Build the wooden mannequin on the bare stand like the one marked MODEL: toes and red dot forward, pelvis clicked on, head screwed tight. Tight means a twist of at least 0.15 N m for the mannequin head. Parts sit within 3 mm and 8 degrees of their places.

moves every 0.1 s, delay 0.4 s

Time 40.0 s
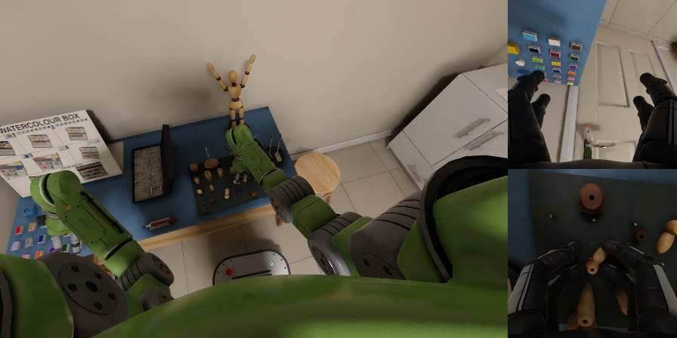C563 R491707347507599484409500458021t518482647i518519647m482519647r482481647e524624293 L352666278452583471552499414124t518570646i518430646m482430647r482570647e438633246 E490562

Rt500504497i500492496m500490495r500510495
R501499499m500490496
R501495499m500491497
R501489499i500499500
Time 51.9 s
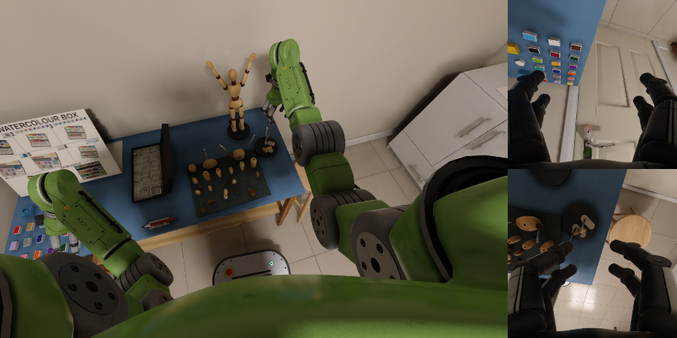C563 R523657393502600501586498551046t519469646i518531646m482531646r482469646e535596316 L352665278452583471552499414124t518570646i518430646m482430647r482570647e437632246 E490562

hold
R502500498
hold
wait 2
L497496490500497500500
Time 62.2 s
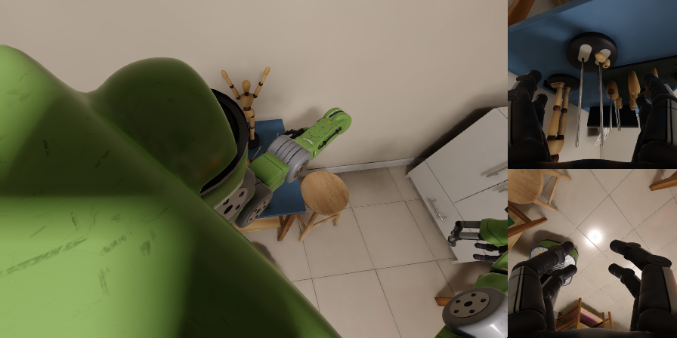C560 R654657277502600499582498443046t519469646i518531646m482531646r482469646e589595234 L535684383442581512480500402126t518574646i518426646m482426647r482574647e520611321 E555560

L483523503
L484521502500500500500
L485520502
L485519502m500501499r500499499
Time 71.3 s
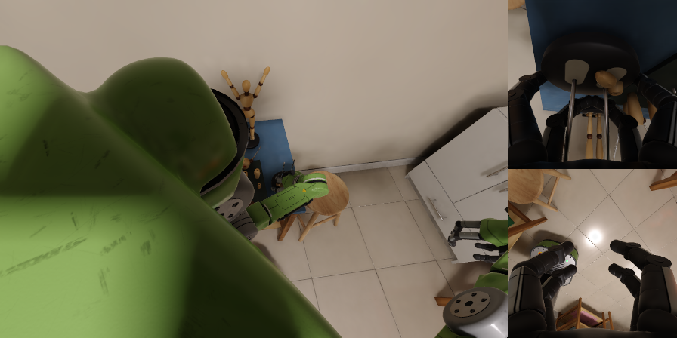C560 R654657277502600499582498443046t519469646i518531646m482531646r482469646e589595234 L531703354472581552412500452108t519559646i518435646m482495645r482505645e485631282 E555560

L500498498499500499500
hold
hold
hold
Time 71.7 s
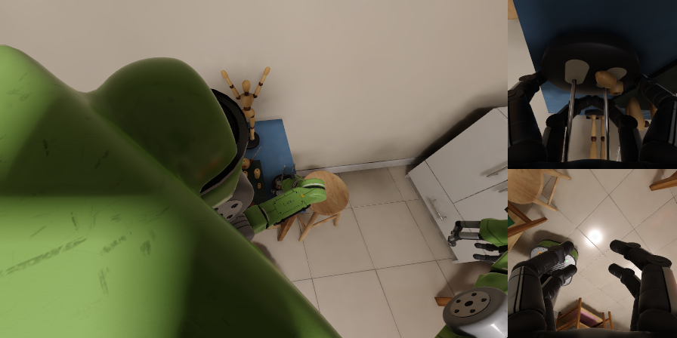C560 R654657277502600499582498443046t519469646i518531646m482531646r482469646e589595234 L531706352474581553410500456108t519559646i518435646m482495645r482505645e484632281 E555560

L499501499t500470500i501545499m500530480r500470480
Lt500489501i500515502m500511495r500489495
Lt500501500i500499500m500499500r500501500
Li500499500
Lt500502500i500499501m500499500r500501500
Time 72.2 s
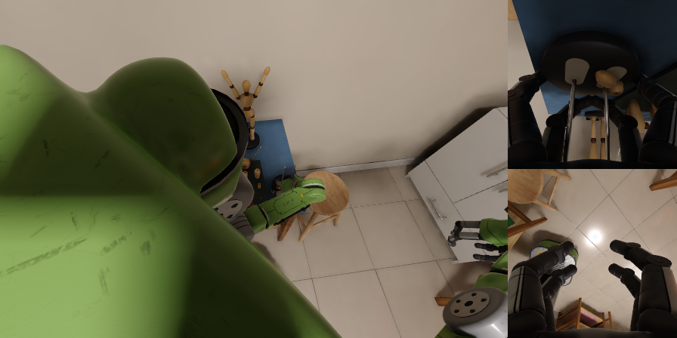C560 R654657277502600499582498443046t519469646i518531646m482531646r482469646e589595234 L531706352475581553410500456108t519559646i518435646m482495645r482505645e484632281 E555560

Lt500502500i500499501m500499500r500501500
Lt500503500i500496501m500493500r500507500
Lt500506500i500491500m500481501r500519501
Lt500508501m500470501r500530501
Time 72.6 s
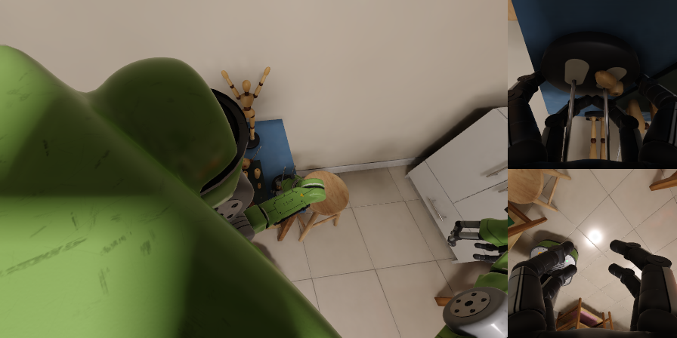C560 R654657278502600499582498443046t519469646i518531646m482531646r482469646e589595235 L532707353475581553410500456113t519562645i518433645m482493645r482507645e484632282 E555560

Lt500508501i500495500m500463501r500537501
Lt500504501i500501500m500461500r500539500
Lt500503501i500503501m500464500r500536500
Lt500503500
Lt500503499
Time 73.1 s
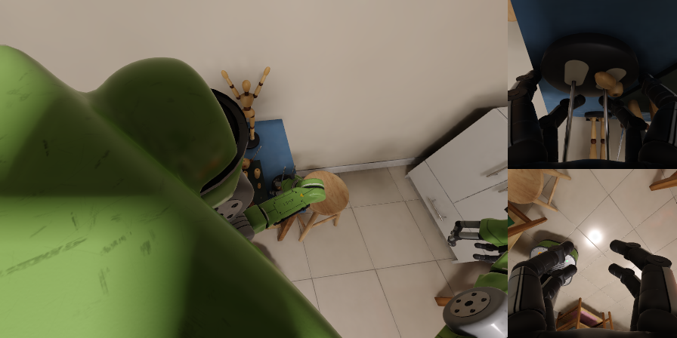C560 R654657278502600499582498443046t519469646i518531646m482531646r482469646e589595235 L531707353475581553410500456126t519569645i518424646m482478646r482522646e484632282 E555560

Lt500502499m500496499r500504499
Lt500497500i500503500
Lt500491502i500508503m500506502r500494502
Lt500483504i500520505m500519504r500481504
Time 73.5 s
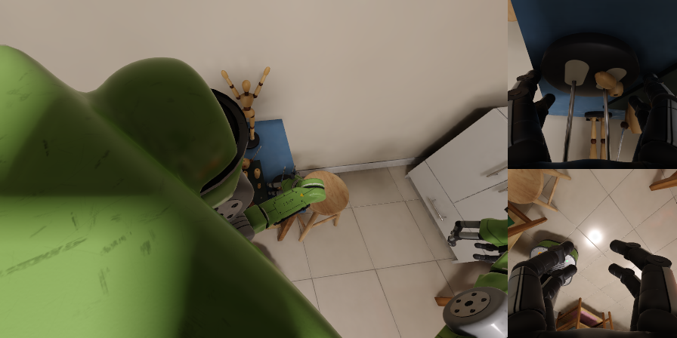C560 R654657278502600499582498443046t519469646i518531646m482531646r482469646e589595235 L531707352475581553410500456126t519574647i518425646m482434647r482566647e484632282 E555560

L500500500t500483504i500521506m500521504r500479504
Lt500489502i500515504m500513502r500487502
Lt500491501i500514502m500507500r500493500
Lt501500499i500502499m500492498r500508498
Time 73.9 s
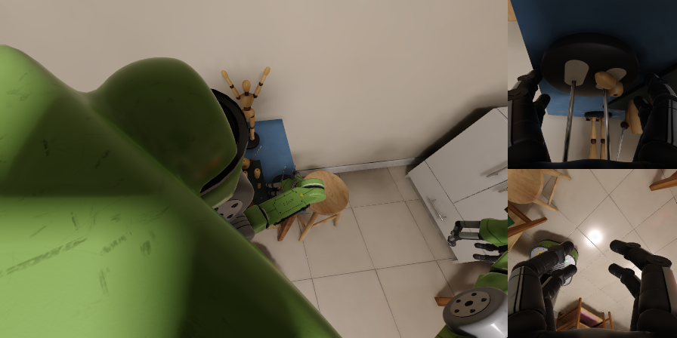C560 R654657278502600499582498443046t519469646i518531646m482531646r482469646e589595235 L531707353475581553410500456126t518573646i518427647m482431647r482569647e484632282 E555560

Lt501505498i500494497m500484496r500516496
Li500495498m500484497r500516497
L498502499500500501500
Lt500503499i500499499m500494499r500506499
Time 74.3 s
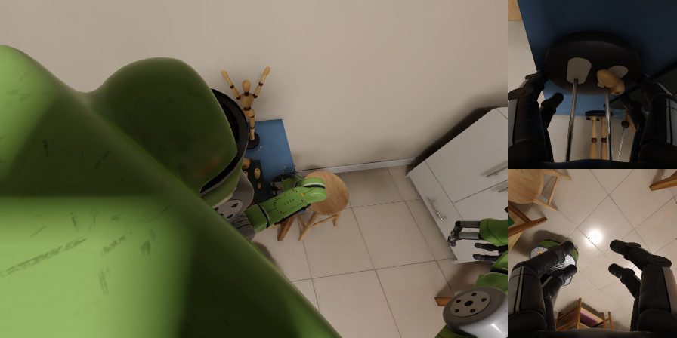C560 R654657278502600499582498443046t519469646i518531646m482531646r482469646e589595235 L532706353475581553410501456111t518563649i518435650m482450651r482550651e484632282 E555560

Lt500502500
hold
hold
L501494495
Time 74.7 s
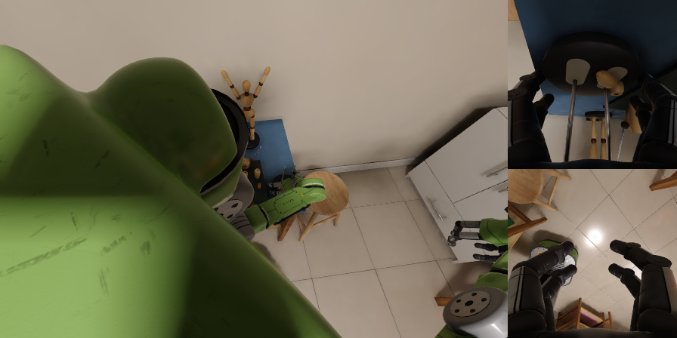C560 R654657278502600499582498443046t519469646i518531646m482531646r482469646e589595235 L532707353475581553410500456120t518567647i518431647m482435647r482565647e484632282 E555560

L504486489
L507475484t500501500i500499500m500498500r500502500
L508469480
L509467479
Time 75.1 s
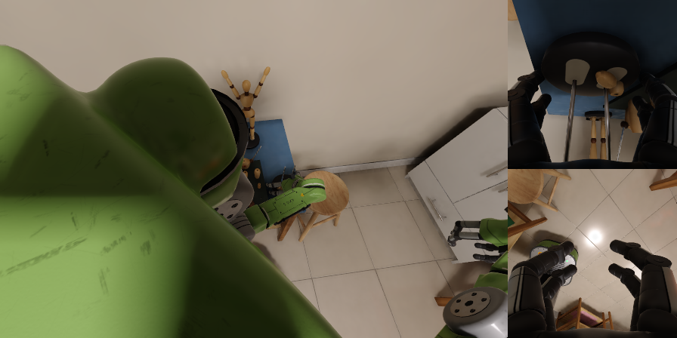C560 R654657278502600499582498443046t519469646i518531646m482531646r482469646e589595235 L532707353474581553410500456122t518569647i518431646m482432647r482568647e484632282 E555560

L509470481
L507477485
L505485490
L502492495
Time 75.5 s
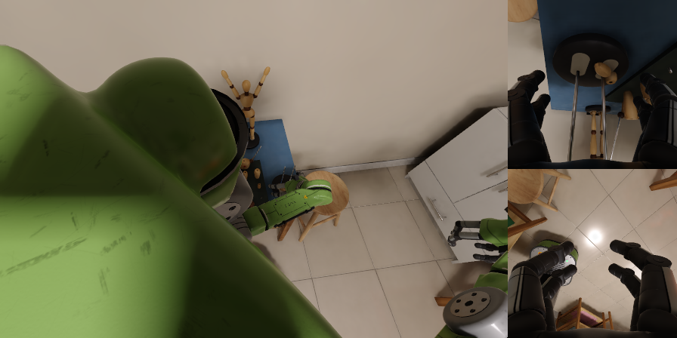C560 R654657277502600499582498443046t519469646i518531646m482531646r482469646e589595235 L534698347475581553410500457124t518570647i518430646m482430647r482570647e482630281 E555560

hold
hold
hold
hold
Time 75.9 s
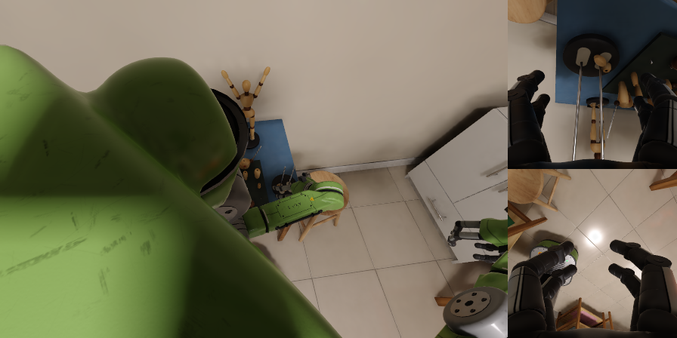C560 R654657278502600499582498443046t519469646i518531646m482531646r482469646e589595235 L538688340475581553410500457124t518570647i518430646m482430647r482570647e482627280 E555560

hold
L498500500
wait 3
R491499488500501500500e501499501 L507491501500499500500e509503503
R482500476500503500500e481512482 L515481503500497500500
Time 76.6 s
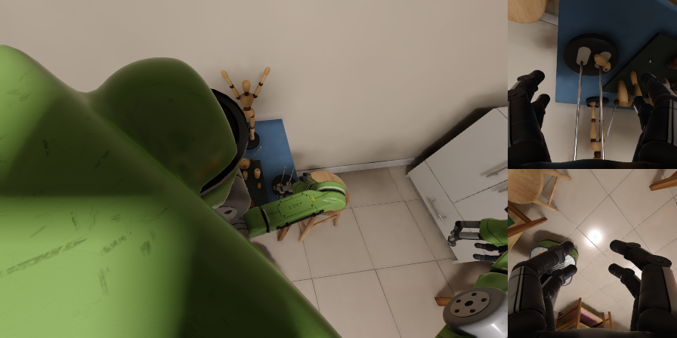C560 R654657278502600499582498443046t519469646i518531646m482531646r482469646e589595235 L538688340474581553410500456124t518570647i518430646m482430647r482570647e482627280 E555560

R473500463501504499500e470522472 L519467506499496501500e515497505
R468500454500505500500 L517457509498495501500
R467499451500506501500 L510450513498493502500
R468499453499506501500 L503449515498493502500
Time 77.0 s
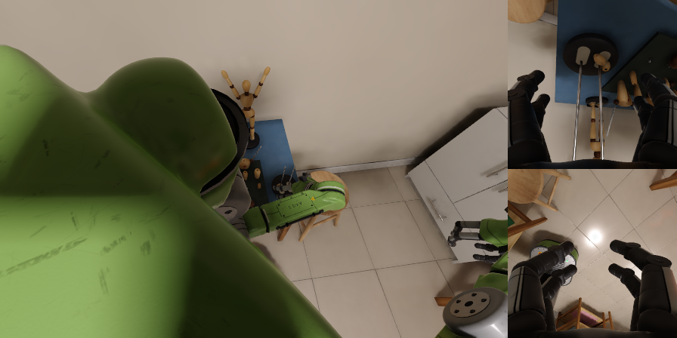C560 R653657276501600498582498443046t519469646i518531646m482531646r482469646e588595234 L538687340474581552410500456124t518570647i518430646m482430647r482570647e482627280 E555560

R474500464499504501500 L496449517499494501500
R482500475499503501500 L491450518500494501500
R490500487 L485452519501493500500
L480455519502493499500
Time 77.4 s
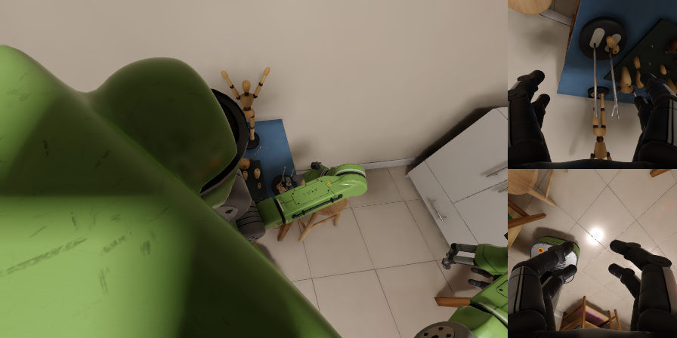C560 R642657260502600500578498437046t519469646i518531646m482531646r482469646e574604221 L545671344469582549414498450124t518570647i518430646m482430647r482570647e492624285 E555560

L476458518503493499500
L475462516502494499500
L479471513501496500500
L484481509501498500500
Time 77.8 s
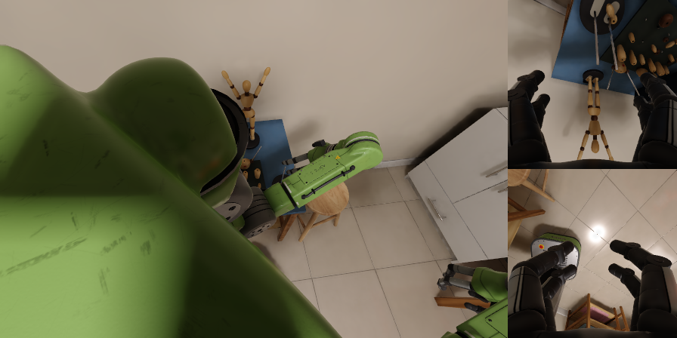C560 R634657248502600499575498434046t519469646i518531646m482531646r482469646e565606214 L542651351465582545418497442124t518570647i518430646m482430647r482570647e497616289 E555560

L491491504
Re501499501 Le502502502
hold
L500499499
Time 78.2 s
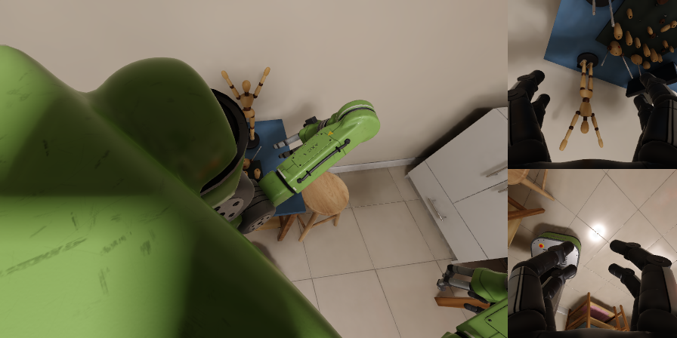C560 R634657248501600499575498434046t519469646i518531646m482531646r482469646e565606214 L533635358463582544423500436124t518570647i518430646m482430647r482570647e495611290 E555560

hold
R499499499
hold
R499499500
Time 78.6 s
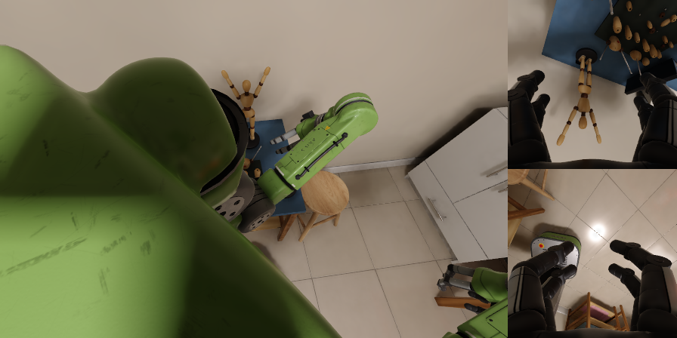C560 R634657248501600499575498434046t519469646i518531646m482531646r482469646e565605214 L531633360462581545424500436124t518570647i518430646m482430647r482570647e495611290 E555560

hold
hold
hold
B498501503
B493503514
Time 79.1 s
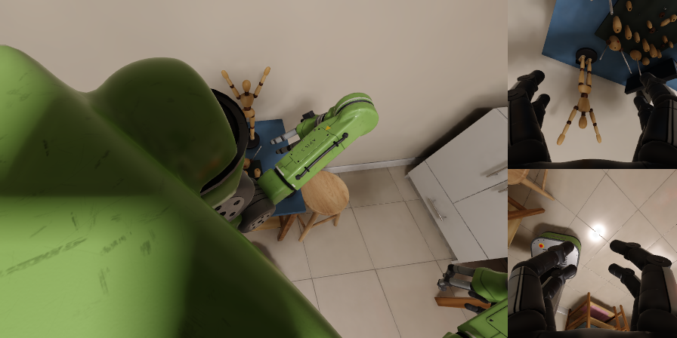C560 R634657248501600499575498434046t519469646i518531646m482531646r482469646e565605214 L531633359462581545423500436124t518570647i518430646m482430647r482570647e495611290 E555560

B486506529
B479509545
B473512558
B467514568
B464514573
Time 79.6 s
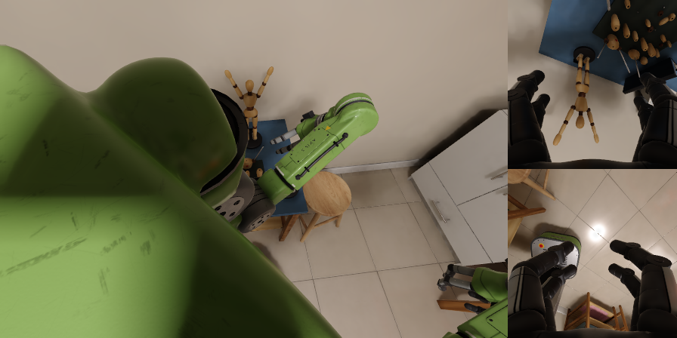C560 R633657248501600499575498434046t519469646i518531646m482531646r482469646e564605213 L530633359462581545424500436124t518570647i518430646m482430647r482570647e495610290 E555560

B463514576
B465514574
B467513569
B471512561
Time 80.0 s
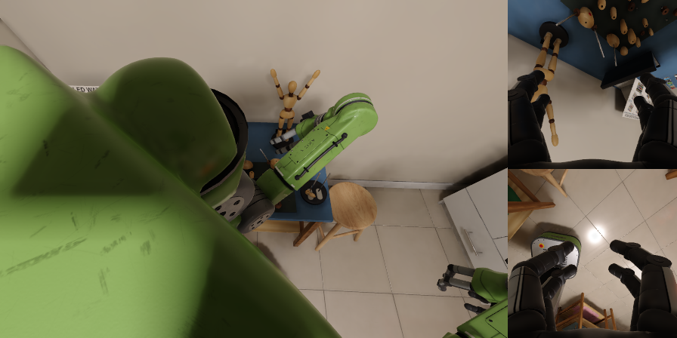C560 R633656248501600499575498434046t519469646i518531646m482531646r482469646e566605211 L530633359462581545424500436124t518570647i518430646m482430647r482570647e498610290 E555560

B477510550
B484507535
B491504518
B497503510
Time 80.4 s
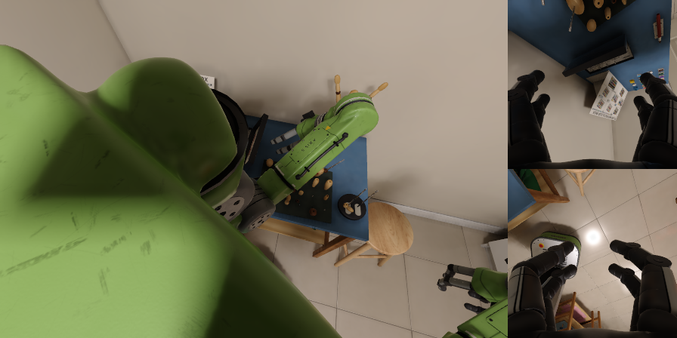C560 R634656248502600498575498434046t519469646i518531646m482531646r482469646e567605212 L531633359463581545423500436124t518570647i518430646m482430647r482570647e499610290 E555560

B500507515
B500513530
B499520545
B498526558
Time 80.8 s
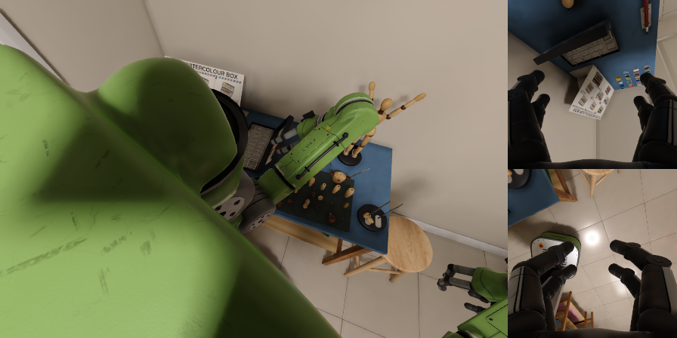C560 R635656248502600498575498434046t519469646i518531646m482531646r482469646e567605214 L531633359463581545423500436124t518570647i518430646m482430647r482570647e497611290 E555560

B497530568
B497533574
B497533576
B497532574
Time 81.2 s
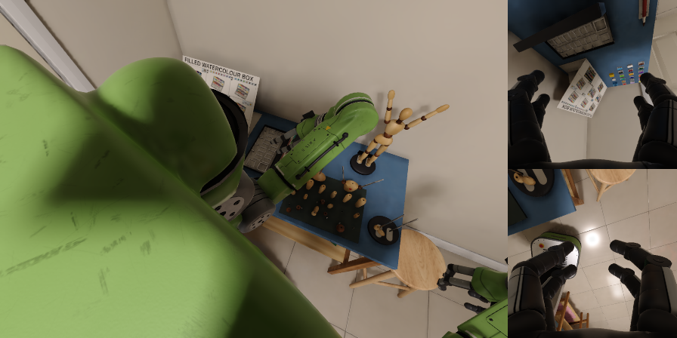C560 R633657249501600499575499434046t519469646i518531646m482531646r482469646e564605213 L530632360462581545424500436124t518570647i518430646m482430647r482570647e496611291 E555560

R500500498 B497530569
B498526561
B499521548
B499515535
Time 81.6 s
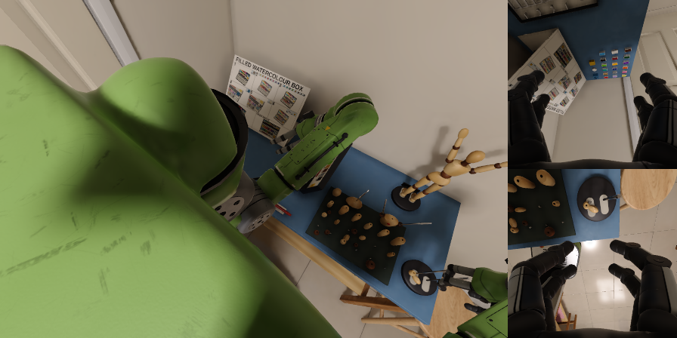C560 R634656248501600498575498434046t519469646i518531646m482531646r482469646e566605210 L531633359462581545423500436124t518570647i518430646m482430647r482570647e498610288 E555560

B499508518
hold
hold
hold
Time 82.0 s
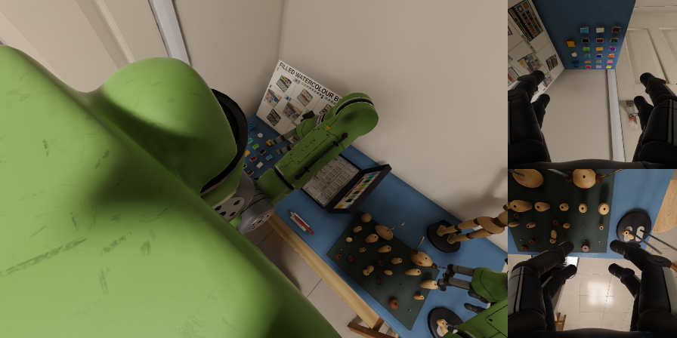C560 R634656248502600498575498434046t519469646i518531646m482531646r482469646e566605211 L531633359463581544423500436124t518570647i518430646m482430647r482570647e497610288 E555560

hold
hold
hold
hold
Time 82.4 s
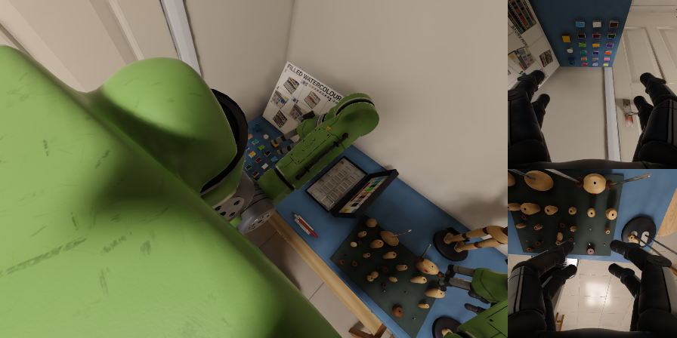C560 R634657248501600499575498434046t519469646i518531646m482531646r482469646e565605214 L531633359462581545423500436124t518570647i518430646m482430647r482570647e495610291 E555560

hold
hold
L500500499
R499505499e501505500 L499505499e501505501
